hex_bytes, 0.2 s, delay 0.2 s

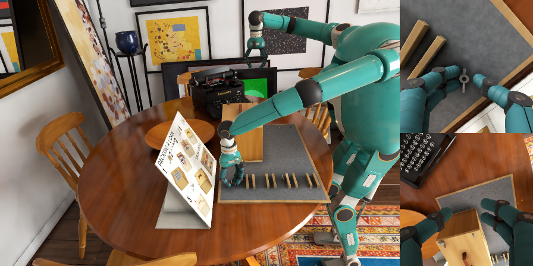R 259 400 1548, 0 100 1, 93 1 -35, 40, tips 0 -29 145, 12 28 146, -12 28 147. L 66 710 966, 3 100 1, -85 4 -53, 18, tips 0 18 145, 12 -17 146, -12 -17 147. Base. Camera 736, -4 44 89, 100 9 0

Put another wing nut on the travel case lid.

800800800800800800AE38008008008008008008008008008008008007FA8047FCD948007EF80480080F7FF8008167FF800800800
